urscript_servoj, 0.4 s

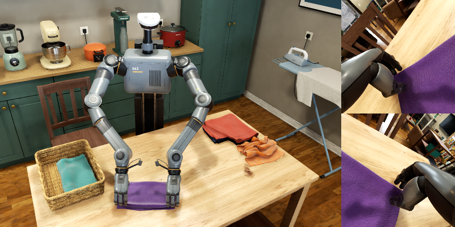R joints 61 28 -90 61 34 -42 79, 707 -81 798, 1 -1 -100, 100 -1 1, 34, tips 17 22 124, 26 74 126, 6 71 125, -15 74 122. L joints 62 37 -95 66 36 -35 80, 707 147 793, 1 0 -100, -100 1 -1, 34, tips 17 -22 124, 26 -74 126, 6 -71 124, -15 -74 122. Torso joints 706. Base. Camera 1690 103 1915, -85 3 -53, 1 100 3
servoj([1.0726, 0.4837, -1.5657, 1.0683, 0.6002, -0.7401, 1.3713]) # right
rq_move(165) # right
set_thumb([0.017, 0.022, 0.124]) # right
set_index([0.026, 0.074, 0.126]) # right
set_middle([0.006, 0.071, 0.125]) # right
set_ring([-0.015, 0.074, 0.122]) # right
servoj([1.0891, 0.6432, -1.6637, 1.1482, 0.6314, -0.6114, 1.3977]) # left
rq_move(164) # left
set_thumb([0.017, -0.022, 0.124]) # left
set_index([0.026, -0.074, 0.126]) # left
set_middle([0.006, -0.071, 0.124]) # left
set_ring([-0.015, -0.074, 0.122]) # left
set_torso([0.706])
set_base([0.000, 0.000, 0.0000])

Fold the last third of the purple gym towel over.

servoj([1.0810, 0.4764, -1.5630, 1.0527, 0.6187, -0.7372, 1.3548]) # right
rq_move(121) # right
set_thumb([0.017, 0.013, 0.124]) # right
set_index([0.026, 0.081, 0.125]) # right
set_middle([0.006, 0.081, 0.125]) # right
set_ring([-0.016, 0.079, 0.121]) # right
servoj([1.0976, 0.6370, -1.6633, 1.1354, 0.6519, -0.6080, 1.3803]) # left
rq_move(122) # left
set_thumb([0.017, -0.013, 0.124]) # left
set_index([0.027, -0.081, 0.125]) # left
set_middle([0.006, -0.080, 0.124]) # left
set_ring([-0.016, -0.080, 0.121]) # left
set_base([0.000, 0.000, 0.0003])
